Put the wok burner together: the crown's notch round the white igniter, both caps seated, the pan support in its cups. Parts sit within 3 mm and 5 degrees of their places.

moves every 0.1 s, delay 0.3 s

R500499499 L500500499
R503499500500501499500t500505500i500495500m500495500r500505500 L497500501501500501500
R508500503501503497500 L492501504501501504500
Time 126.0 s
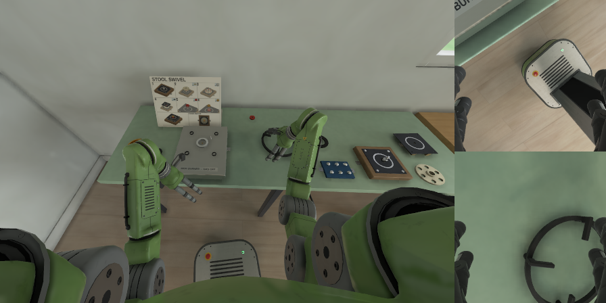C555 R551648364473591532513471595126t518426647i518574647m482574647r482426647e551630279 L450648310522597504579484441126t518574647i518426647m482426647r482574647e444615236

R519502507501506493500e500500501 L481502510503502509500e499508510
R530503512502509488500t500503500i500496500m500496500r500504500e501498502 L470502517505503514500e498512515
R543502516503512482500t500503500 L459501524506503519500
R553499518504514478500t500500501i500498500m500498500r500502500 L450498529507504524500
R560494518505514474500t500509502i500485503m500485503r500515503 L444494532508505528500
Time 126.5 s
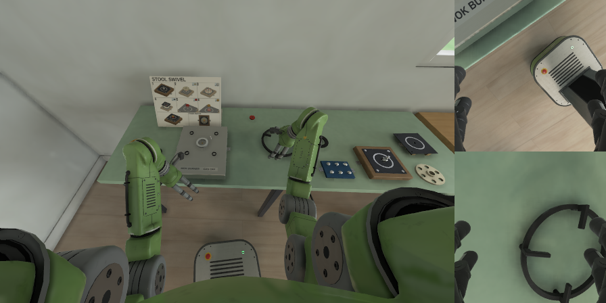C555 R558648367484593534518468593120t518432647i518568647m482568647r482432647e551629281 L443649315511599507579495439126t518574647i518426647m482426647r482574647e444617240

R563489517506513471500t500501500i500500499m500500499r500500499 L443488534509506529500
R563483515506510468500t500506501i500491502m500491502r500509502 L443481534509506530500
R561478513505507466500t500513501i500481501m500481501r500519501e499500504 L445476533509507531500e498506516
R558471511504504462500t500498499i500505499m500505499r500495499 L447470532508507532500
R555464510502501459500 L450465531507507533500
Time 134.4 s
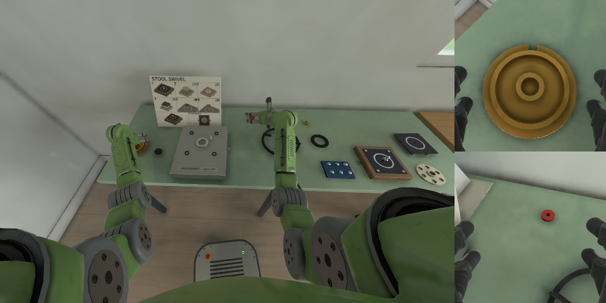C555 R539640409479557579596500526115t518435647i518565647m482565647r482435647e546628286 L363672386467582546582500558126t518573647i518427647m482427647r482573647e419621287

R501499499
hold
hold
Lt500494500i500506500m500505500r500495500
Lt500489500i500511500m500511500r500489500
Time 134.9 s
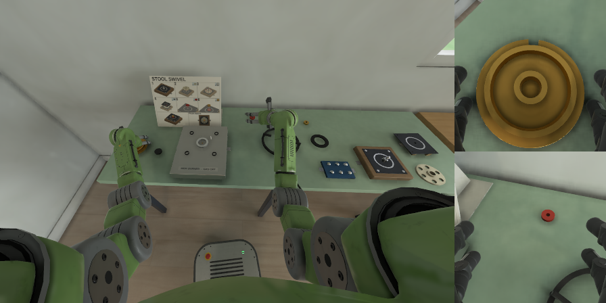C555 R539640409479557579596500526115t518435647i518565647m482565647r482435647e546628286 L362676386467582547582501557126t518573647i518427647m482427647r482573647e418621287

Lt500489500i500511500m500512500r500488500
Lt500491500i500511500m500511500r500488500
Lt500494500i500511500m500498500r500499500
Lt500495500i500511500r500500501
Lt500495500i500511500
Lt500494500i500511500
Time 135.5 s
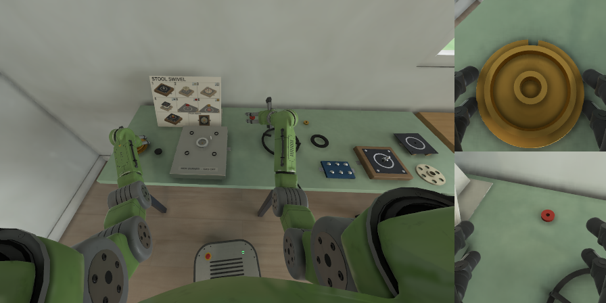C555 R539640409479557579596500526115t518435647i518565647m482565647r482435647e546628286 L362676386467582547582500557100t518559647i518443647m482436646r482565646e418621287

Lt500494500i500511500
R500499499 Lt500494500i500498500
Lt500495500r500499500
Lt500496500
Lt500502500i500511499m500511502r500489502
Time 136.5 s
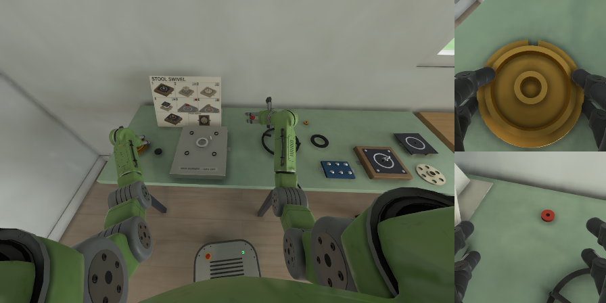C555 R539640409479557579596500526115t518435647i518565647m482565647r482435647e546628286 L362676386467582547582501557078t518551647i518457646m482436647r482565646e418621288

Lt500495500i500513499m500514502r500482503
Lt500495501i500515499m500516502r500480503
Lt500494500i500516498m500517502r500479503
Lt500495500i500517498m500519502r500477503
Lt500494500i500519497m500520502r500475503
Lt500495500i500520497m500521502r500473503
Lt500494500i500521497m500523502r500471503
Lt500493500i500523496m500524502r500470503
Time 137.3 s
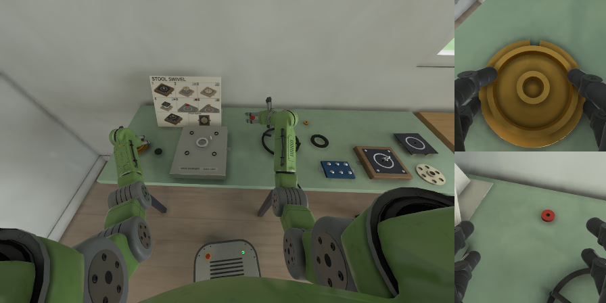C555 R539640409479557579596500526115t518435647i518565647m482565647r482435647e546628286 L362676386467582547582501557070t519545647i518459647m482439648r482566646e418621288

Lt500492500i500524496m500526502r500468503
L500496499t499491499i500525495m500527501r500466502
L502491499t499490499i500527494m500529501r500465502
L509484499500504500500t499489499i500528494m500530501r500463502
L518477499501508500500t500487499i500529494m500532501r500461502
Re500498501 L528474499502513500500t500486499i500531493m500533501r500460502e508509492
L537473497501517500500t500485498i500532492m500534500r500458501
L541475498501520501500t500484498i500533492m500536500r500456501
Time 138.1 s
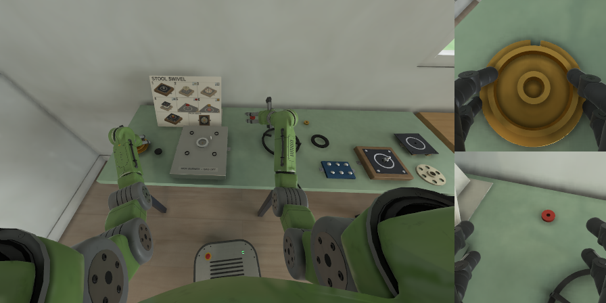C555 R539640409479557579596500526115t518435647i518565647m482565647r482435647e547628285 L365673385469582547584501554070t519545647i518459647m482440648r482566646e420622286

L542477499501520501500t500483498i500534491m500537499r500455500
L543481500501520500500t500482498i500536490m500539499r500453500
L543481500501521500500t499481497i500537489m500540498r500452499
L543482499501521500500t499480497i500538489m500542498r500450499
L543483499501521499500t499479497i500539488m500543498r500448499
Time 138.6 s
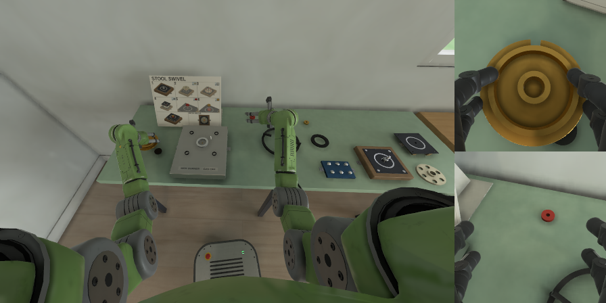C555 R539639409479557579596500526115t518435647i518565647m482565647r482435647e547627286 L384664385484582555596501526069t519545647i518459647m482440648r482566646e424626281

L542483499501520499500t500478496i500541487m500545497r500447498
L542483499501520500500t500477496i500542487m500546497r500445498
L543485499501521500500t500476496i500543486m500547496r500444497
L543485500501521500500t499475495i500544485m500549495r500442496
L543485499501521499500t499474495i500545484m500550495r500441496
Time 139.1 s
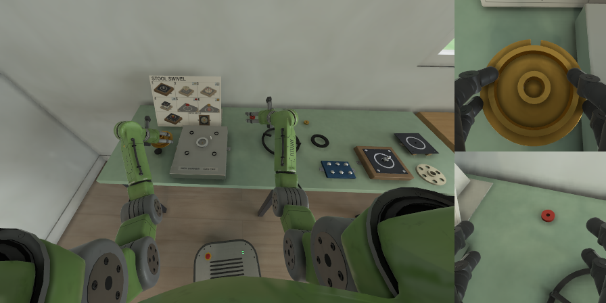C555 R539639409479557579596500526115t518435647i518565647m482565647r482435647e546627286 L408657384507582557599501488069t519545647i518459647m482441648r482566646e429626278

L543485499501521499500t499473495i500546483m500552494r500439495
L543487499501521499500t499472494i500548482m500553493r500438494
L543488499501521500500t499471494i500549481m500554493r500437493
L542490499500520500500
L542491500500520499500
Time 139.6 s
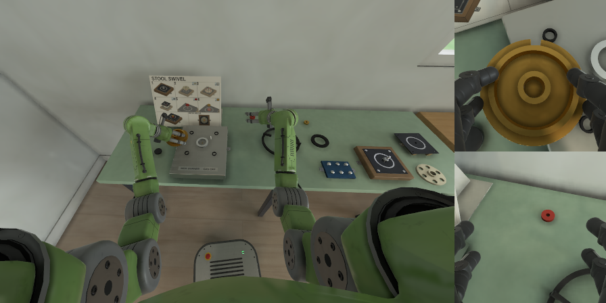C555 R539639409479557579596500526115t518435647i518565647m482565647r482435647e546627286 L428653384525582552590500456069t519545647i518460647m482441648r482566646e432625279

L540494499500519499500
L537496499501518499500
L531500498501515499500
L525503499501512499500
L515505498500508500500t499470494m500555493r500436493
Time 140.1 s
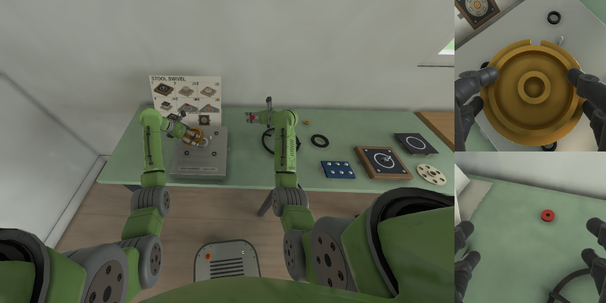C555 R539639409479557579596500526115t518435647i518565647m482565647r482435647e546627285 L450651383541582540569500428069t519545647i518460647m482441648r482566646e436621284

L507505498500504500500
L502502498
L500499498
hold
hold
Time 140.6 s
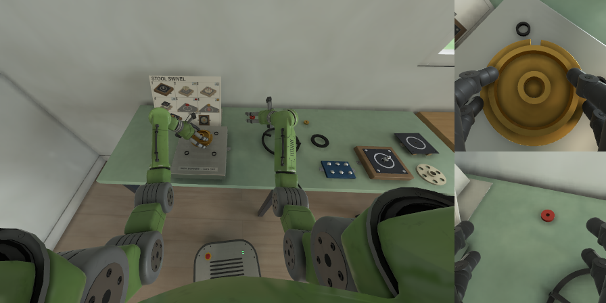C555 R539639409479557579596500526115t518435647i518565647m482565647r482435647e546627285 L459654383547582533557500418069t519545647i518460647m482441648r482566646e438621287

hold
hold
L499496498
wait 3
L499500499500501501500
L498503500499501502500
L498506500499501502500
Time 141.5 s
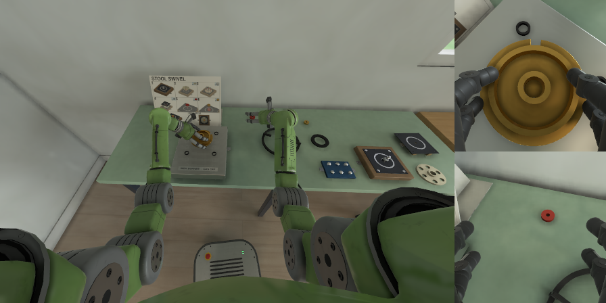C555 R539639409479557579596500526115t518435647i518565647m482565647r482435647e546627285 L459654383547582533557500418069t519545647i518460647m482441648r482566646e438621287

L499507499
L499508498
L500508497
L500506498
L500504498
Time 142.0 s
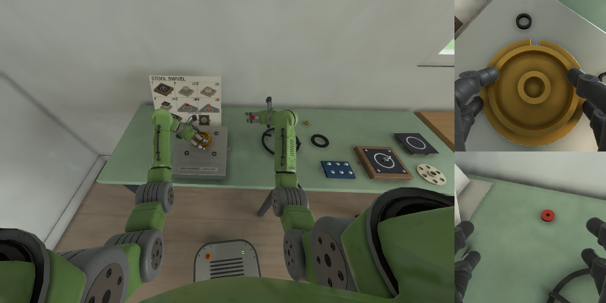C555 R539639409479557579596500526115t518435647i518565647m482565647r482435647e546627285 L459658384546583531556501417069t519545647i518460647m482441648r482566646e438620288

L499503498
L499501498
L499500498
hold
hold
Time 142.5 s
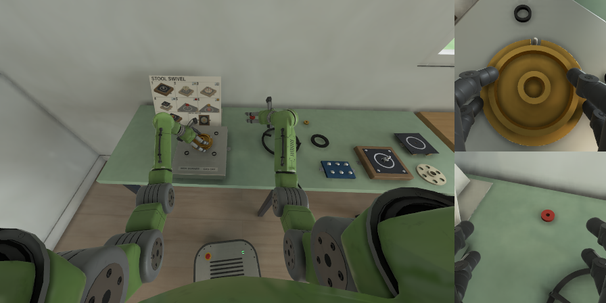C555 R539639409479557579596500526115t518435647i518565647m482565647r482435647e546627285 L459662384546583532556501417069t519545647i518460647m482441648r482566646e438622287

hold
Lt500511500i500496501m500497501r500500502
Lt500517499i500480499m500499502r500501502
Lt500521497m500501502r500500502
Lt500521496i500480498m500501502r500501501
Lt500499500i500495499m500499501r500505499
Lt500489502i500504500m500497500r500508498
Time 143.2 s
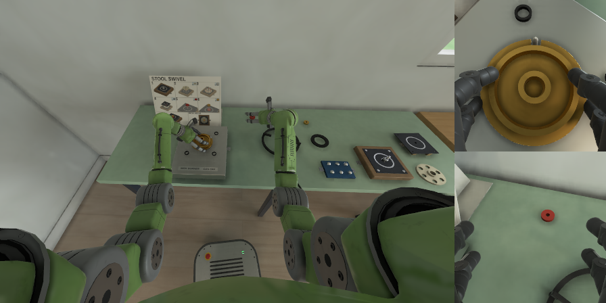C555 R539639409478557579596500526115t518435647i518565647m482565647r482435647e546627286 L458662384546583532556501417076t519550648i518458647m482439649r482569647e438622288

L501501499t500485503i500507501m500492499r500508498
Lt500491501i500506501m500489497r500504498
Lm500486495r500501499
Lt499493498m500490496
Lm500495498
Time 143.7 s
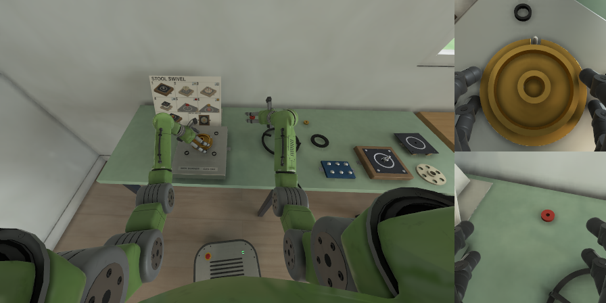C555 R539639409479557579596500526115t518435647i518565647m482565647r482435647e546627286 L458663384546583532556501417095t519555647i518444646m482435650r482576646e438622288

Lm500499500
R501499499 Lm500501500
R506500498500502500500 L499496499t500498500
R513501497500504500500 L498491499m500501500
R526503494500506500500 L494484499501498499500
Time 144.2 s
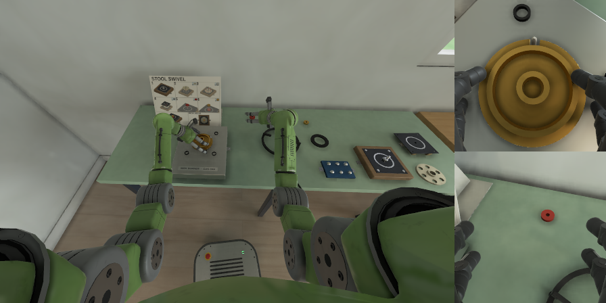C555 R539639409478557579596500526115t518435647i518565647m482565647r482435647e546627286 L459663384546583532556501417085t518548645i518447647m482423646r482577645e438622288

R539504492500509500500 L487479499503495497500
R549506491500512500500 L476477499504491495500
R553507490500513500500 L466477499505487494500
R555508490500514500500 L460479499506485493500m500499499
R555509490500514499500 L458481499507485493500
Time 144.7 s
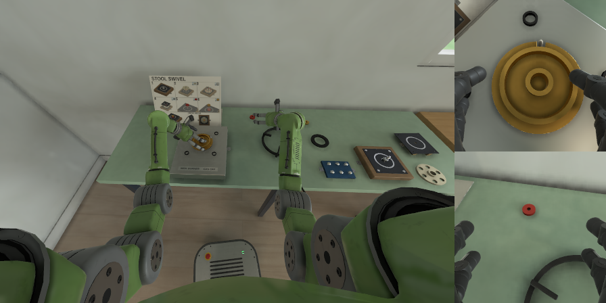C555 R555641406489557581599500514115t518435647i518565647m482565647r482435647e549629283 L453655384547580537561501421084t518547646i518447647m482424646r482577645e436622286

R555510490500514499500 L458482500508484493500
R554510490500514500500 L459483500508484493500
R555510490500514500500 L461484499508485494500
R555510490500514499500 L464486499507487496500
R554512490500513499500 L471489499506489497500
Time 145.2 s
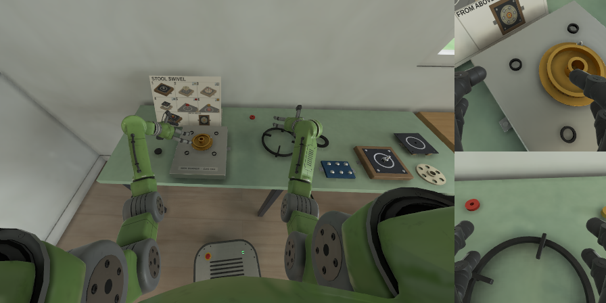C555 R581646402506558582600500492115t518435647i518565647m482565647r482435647e553630280 L434646385544570557579500439084t518547646i518447647m482423645r482577645e431624280

R554513491500513500500 L477492499505491497500
R554513491500514500500 L484494499504494498500
R553515491500514500500 L490497499502496499500
R551516491500513499500 L496498499501498500500
R546518492500511499500
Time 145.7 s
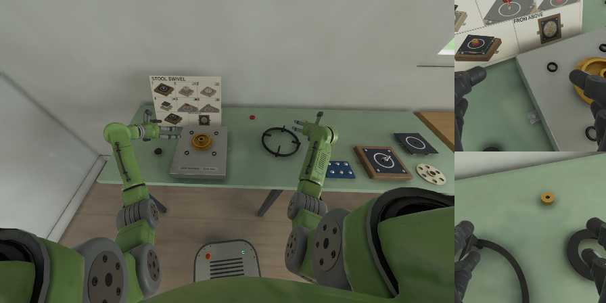C555 R613653397527558577594500467115t518435647i518565647m482565647r482435647e561629281 L418640386535560572590500456084t518547646i518447647m482423645r482577645e427626274

R536518493500509499500 L500499499
R526517495500507500500
R516514496500505500500
R507510498
R501505498
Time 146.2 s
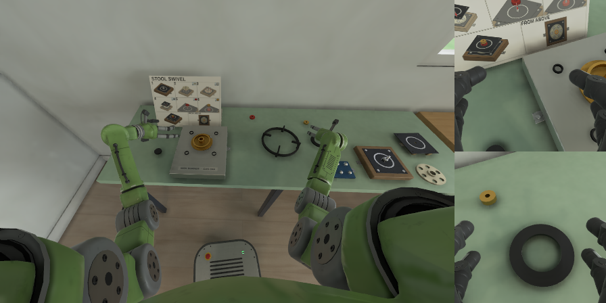C555 R633662393540558571587500451115t518435647i518565647m482565647r482435647e566628283 L416639386534559573591500458084t518547646i518447647m482423645r482577645e426627274

hold
hold
hold
hold
hold
R498499500
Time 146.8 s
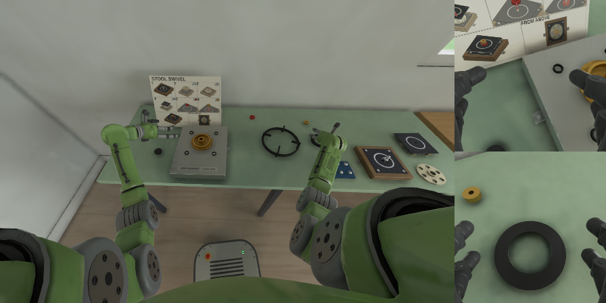C555 R636665393542558570586500449115t518435647i518565647m482565647r482435647e568628284 L416639386534559573591500458084t518547646i518447647m482423645r482577645e426627274

L499500499
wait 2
L500499499
hold
R501501500
R502505502
R504511505501500499500
R505515508
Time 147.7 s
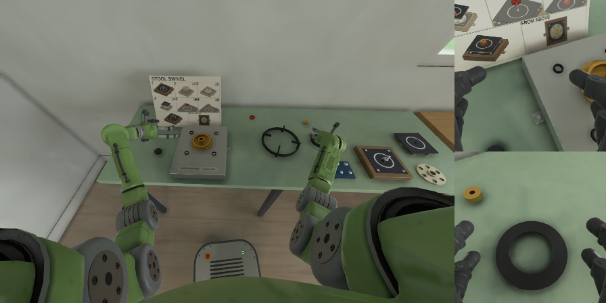C555 R636666393542558570586500449115t518435647i518565647m482565647r482435647e568628284 L416639386534559573591500458084t518547646i518447647m482423645r482577645e426627274

R505516507
R503513505
R501510501
R500505500
R500502499
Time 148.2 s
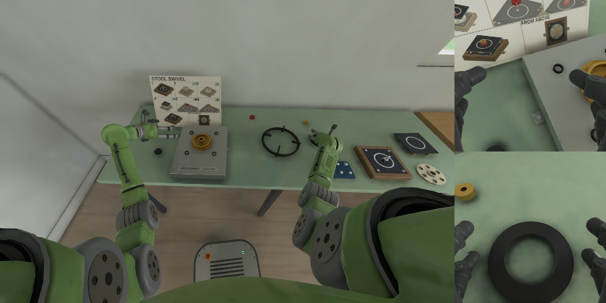C555 R638672397542557570586500449115t518435647i518565647m482565647r482435647e570627287 L416639386534559573591500458084t518547646i518447647m482423645r482577645e426627274

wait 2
Rt500504500i500497500m500497500r500503500
Rt500509500i500492500m500492500r500509500
Rt500512500i500488500m500488500r500512500
Ri500488500m500488500r500512500
Rt500506500i500495500m500495500r500501500
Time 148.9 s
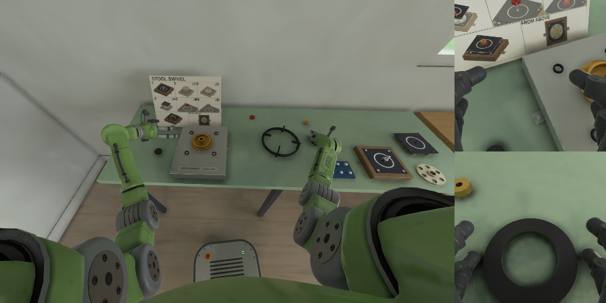C555 R639675397542557571586500449113t518435647i518565647m482565647r482434646e571626289 L416639386534559573591500458084t518547646i518447647m482423645r482577645e426627274

Rt500504500i500496500m500500501
Rt500500501i500489501m500486502r500515502
Rt500513501i500469497m500466499r500536499
R499500499t500527498i500452489m500446490r500555491
Rt500531496i500454486m500441487r500560488
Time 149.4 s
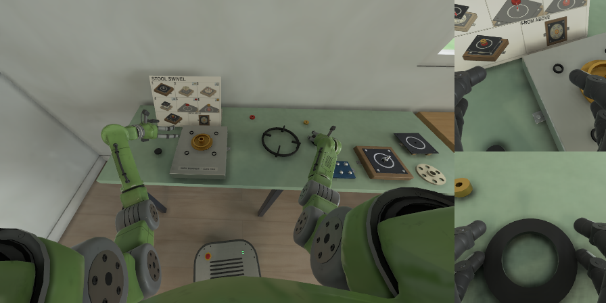C555 R639675397542557570586500449088t518448647i518553647m482558646r482440646e571626289 L416639386534559573591500458084t518547646i518447647m482423645r482577645e426627274

Rt500516498i500478494m500448491r500553492
Rt500478501i500540507m500494500r500507500
Rt500472502m500492500r500509500
Rr500510500
Rm500489500r500512500
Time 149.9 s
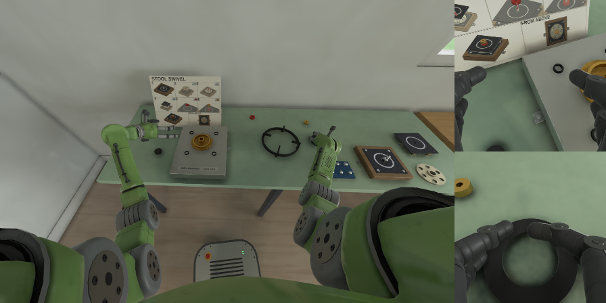C555 R639675397542557571586500449009t518477645i518503636m482556647r482443646e571626289 L416639386534559573591500458084t518547646i518447647m482423645r482577645e426627274

R500498498m500487500r500514501 L499501498500499500500t500508501i500503500m500508502r500492502
R500494498m500486500r500515501 L496504497500498500500t500502501i500509500m500514502r500486502
R498487500m500484500r500516501 L492509494500495500500t500499500i500511499m500515501r500485501
R493476503501498500500m500483500r500517501 L485517491501491500500t500497500i500511499m500513500r500488500
R484469507501496500500m500482501r500519501 L479526487501488500500i500504500m500511500r500489500
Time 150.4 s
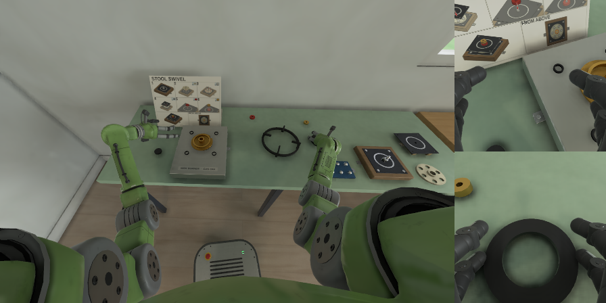C555 R639675397542557570586500449084t518450647i518550647m482558646r482443646e571626289 L416640386534559573591500458085t518548646i518447647m482424645r482576645e427627273

R470468512500493500500m500481501r500520501 L474532484500485500500i500505500m500512500r500489500
R459471517500490500500m500479501r500521501 L472534483500484500500t500498500i500504500m500512500r500488500
R452475519500488500500m500478500r500522500 L474533484500485500500t500495500i500504500m500512500r500489500
R450480518500487500500m500476500r500524500 L477529486500486500500t500493500m500512500r500488500
R448482517500487500500m500475500r500525500 L482523489500489500500t500493500m500511500r500489500
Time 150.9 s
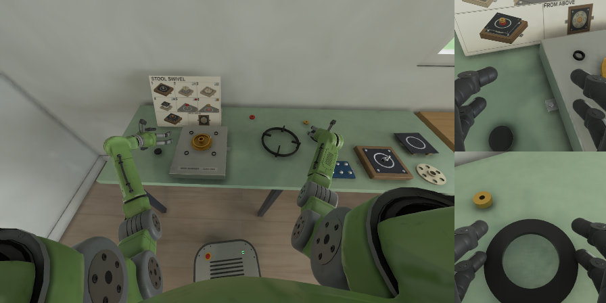C555 R632665400538557573588500453085t518450647i518550647m482557645r482443646e568626288 L408650382521559578597500474074t518548646i518459647m482445647r482555647e429632266

R447485515500487500500m500474500r500526500 L486517492501491500500t500493500m500505500r500495500
R446485513501487500500m500473500r500527500 L491511494500494500500t500496500m500504500r500495500
R445487511501487500500m500471500r500528500 L494506495i500504500m500504500r500496500
R445488509500486500500m500470499r500529499 L497501497500499501500t500493499i500513498m500513498r500487498
R445488508500486500500m500469499r500530499 Lt500498500i500502500m500502500r500498500
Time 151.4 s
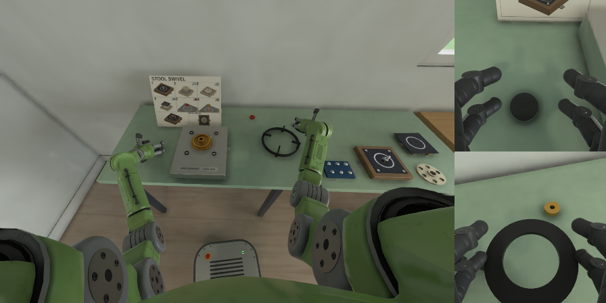C555 R606655410522557579596499474085t518450647i518550647m482557645r482443646e562625289 L397664376504559581600500495061t518540646i518463646m482461647r482539647e432637258

R444490505500486501500m500468499r500532499 Lt500500501i500497500m500498500r500502500
R444491503500487501500m500466499r500533499 Lt500503501
R443490501500487500500m500465499r500534499
R443490499500486500500m500464498r500535498
R443492497500486501500m500463498r500536498
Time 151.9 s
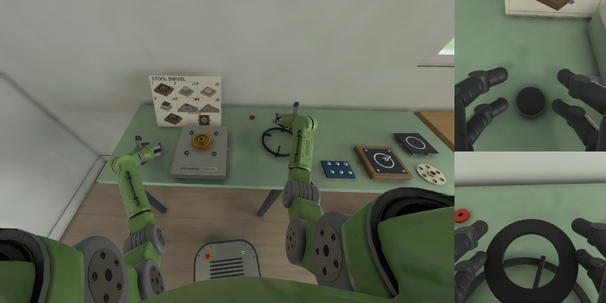C555 R577650415503557582600499497085t518449647i518550647m482557646r482444646e555625290 L395665375501559581600500498052t518535646i518468646m482466646r482534646e432637257

R444492495500486501500m500462497r500537497
R444493493500486500500m500461497r500538497
R444493491500486500500m500460497r500539497e488502499
R445493489500486500500m500459496r500540496e488502499
R446493487500486501500m500458496r500541496e489501499
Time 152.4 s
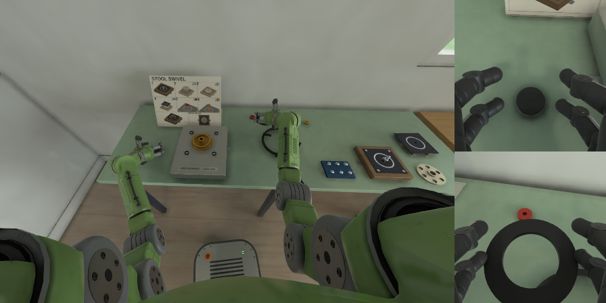C555 R548646416483557580598500520085t518449647i518550647m482557646r482443646e548625290 L395665375501559581600500498057t518537647i518464646m482463646r482537646e433637257

R446492485500486501500m500457495r500543495e488500498
R447494482500486500500m500456495r500544495e488500498
R447494480500486500500m500455495r500545495e488500497
R448494479500485501500m500454494e489499497
R449494477500485501500r500546494e489499498
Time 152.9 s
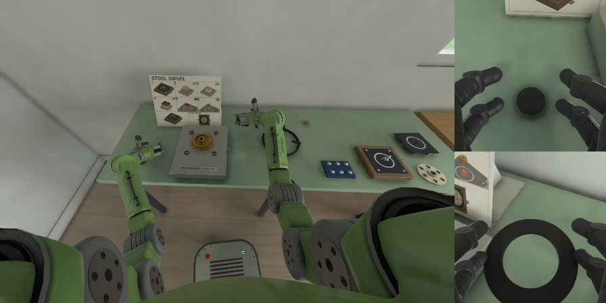C555 R518642410464557574590500544085t518449647i518550647m482556646r482443646e542625288 L395665375501559581600500498057t518537647i518464646m482463646r482537646e433637257

R451495475500486500500e489500497
R453495474500487500500e489500497
R458496475500488500500e490500497 L501499499
R466496478500489500500e492500498
R475497483499491501500e494500499
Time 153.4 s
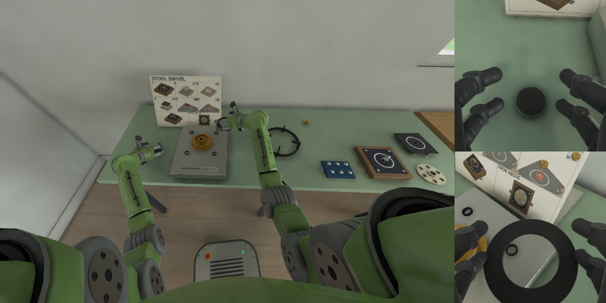C555 R491641399447557563576499564085t518449647i518550647m482556646r482444646e536626286 L395665375501559581600500498057t518537647i518464646m482463646r482537646e433637257

R485497489499494501500e496499500
R492498493e498499500
R498499496500499500500e499500500
hold
hold
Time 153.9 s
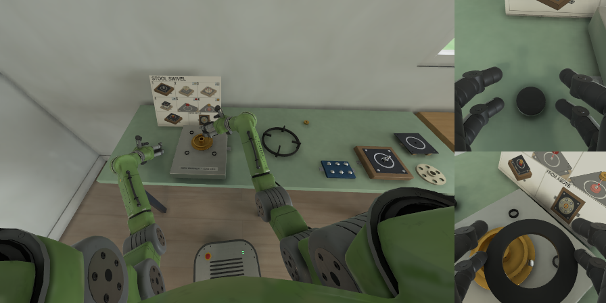C555 R474640390437557553564500577085t518449647i518550647m482556646r482444646e532626285 L396665375501559581600500498057t518537647i518464646m482463646r482537646e433637257

R501498499
hold
hold
L501499499
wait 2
L502501501
L502504503
L501509506
L501513508
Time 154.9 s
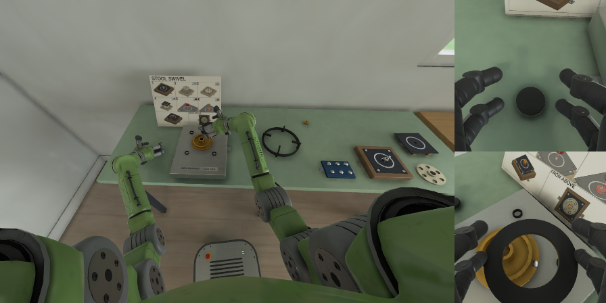C555 R473640389437557552564500577085t518449647i518550647m482556646r482444646e532626285 L396665375501559581600500498057t518537647i518464646m482463646r482537646e433637257

L502514507500500499500
L502512504
L501508501
L500504499
hold
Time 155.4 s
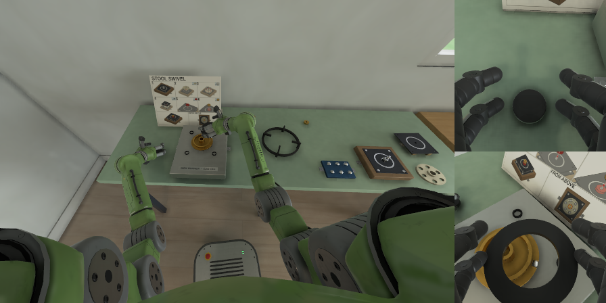C555 R473640389437557552564500577085t518449647i518550647m482556646r482444646e532626285 L396671378502559581600500498057t518537647i518464646m482463646r482537646e432637260

L501500499
hold
hold
Lm500509500r500491500
Lm500508503r500491503
Lm500511501r500489501
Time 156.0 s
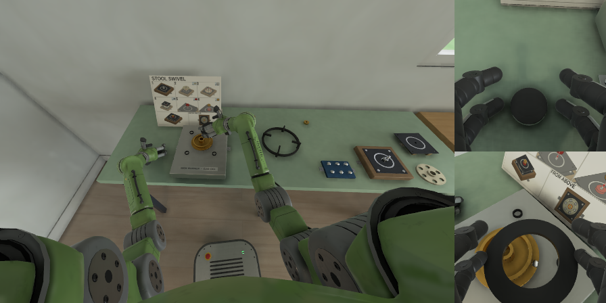C555 R473640389437557552564500577085t518449647i518550647m482556646r482444646e532626285 L396674379502559581600499498057t518537647i518464646m482463646r482537646e432637260

Lm500512500r500488500
Lm500514498r500485498
Lm500515498r500485498
Lm500515497r500485497
hold
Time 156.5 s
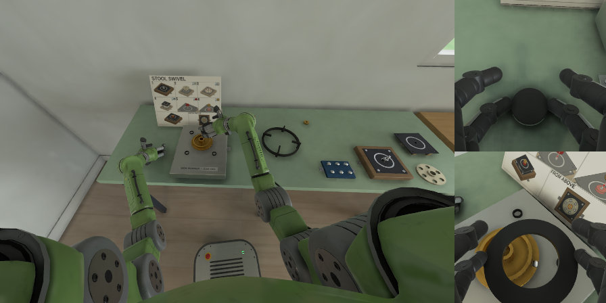C555 R473640389437557552564500577085t518449647i518550647m482556646r482444646e532626285 L396674379502559581600499498057t518537647i518464646m482473648r482526648e432637260

hold
R497502498500498500500 L500496499
R492508496500495500500 L501491499
R483516494501490500500 L504482500
R477522492501487500500 L509474501
R477523491500486500500 L517467503501501500500
R481519492500488501500 L525464505500502500500
